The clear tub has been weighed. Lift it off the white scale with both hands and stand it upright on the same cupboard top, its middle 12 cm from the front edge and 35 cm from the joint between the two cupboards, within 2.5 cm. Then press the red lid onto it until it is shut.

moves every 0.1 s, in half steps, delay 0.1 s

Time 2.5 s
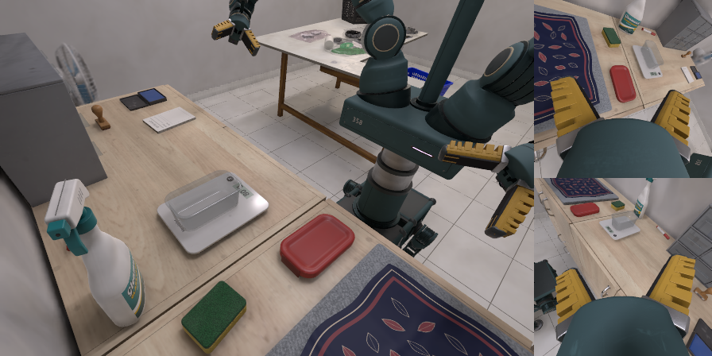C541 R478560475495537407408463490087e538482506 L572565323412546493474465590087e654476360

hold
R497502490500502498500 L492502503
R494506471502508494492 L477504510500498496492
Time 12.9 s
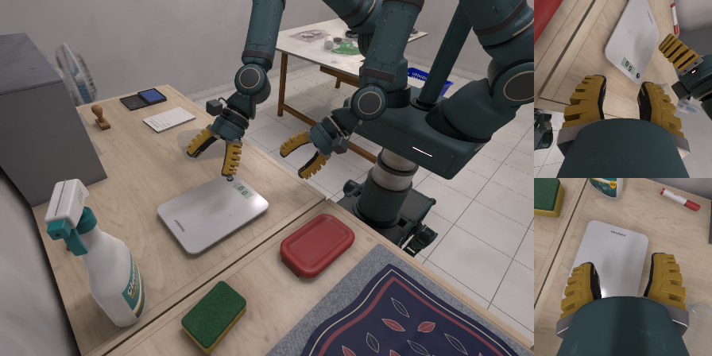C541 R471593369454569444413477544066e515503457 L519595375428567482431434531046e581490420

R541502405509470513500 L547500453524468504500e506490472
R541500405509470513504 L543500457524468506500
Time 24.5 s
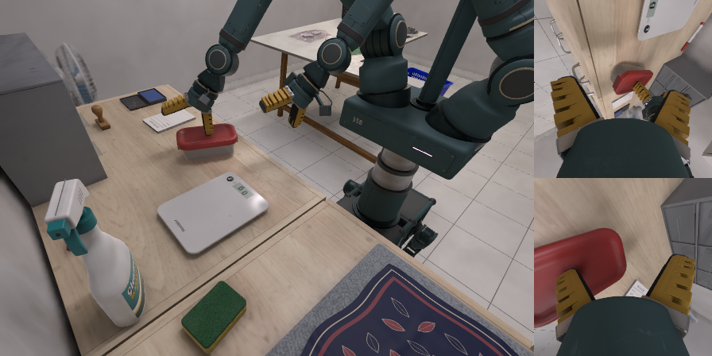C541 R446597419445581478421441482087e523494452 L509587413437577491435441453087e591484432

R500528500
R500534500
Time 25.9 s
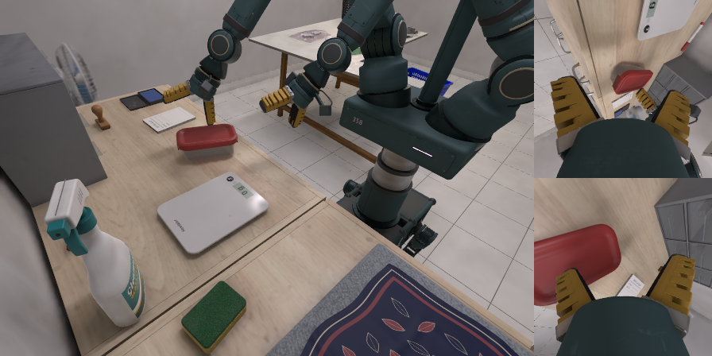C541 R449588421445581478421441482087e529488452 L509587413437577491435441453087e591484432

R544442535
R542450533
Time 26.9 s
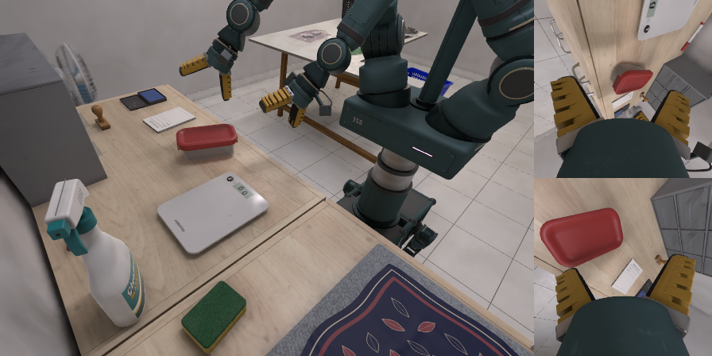C541 R459575429445581478421441482087e542475459 L509587413437577491435441453087e591484432

hold
hold
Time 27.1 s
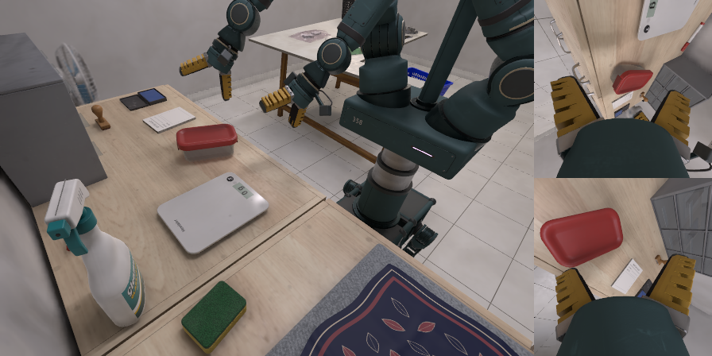C541 R459575429445581478421441482087e542475459 L509587413437577491435441453087e591484432

hold
hold
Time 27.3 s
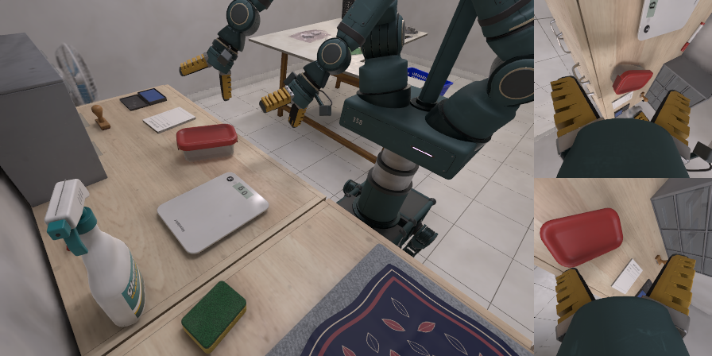C541 R459575429445581478421441482087e542475459 L509587413437577491435441453087e591484432

hold
hold
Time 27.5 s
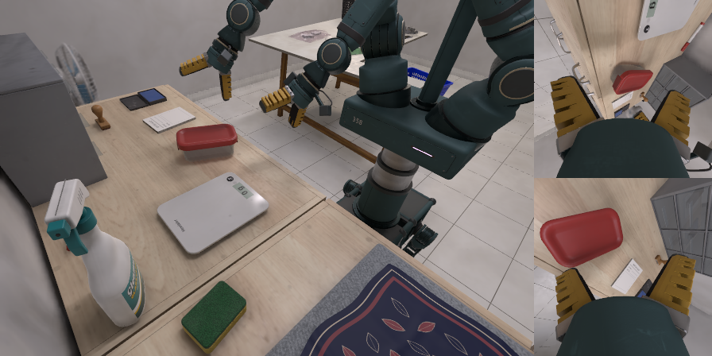C541 R459575429445581478421441482087e542475459 L509587413437577491435441453087e591484432

done
